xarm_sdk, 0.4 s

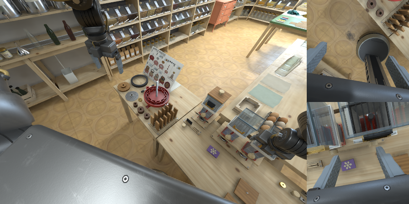R 440 -407 279, 33 -21 -92, -53 -85 0, 66. L 470 361 510, 0 0 -100, 0 -100 0, 110. Base. Camera 119 24 829, 57 20 -80, 33 -94 0
right.set_servo_cartesian([440.3, -407.0, 278.8, -179.9, -23.1, -32.1])
right.set_gripper_position(511)
left.set_servo_cartesian([470.1, 360.6, 509.7, -180.0, -0.1, 0.0])
left.set_gripper_position(850)
base.move(0.0, 0.0, 0.0)

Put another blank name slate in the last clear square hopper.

right.set_servo_cartesian([477.8, -321.8, 243.2, -180.1, -22.4, -32.1])
left.set_servo_cartesian([471.5, 361.4, 508.5, -180.0, 0.0, 0.0])
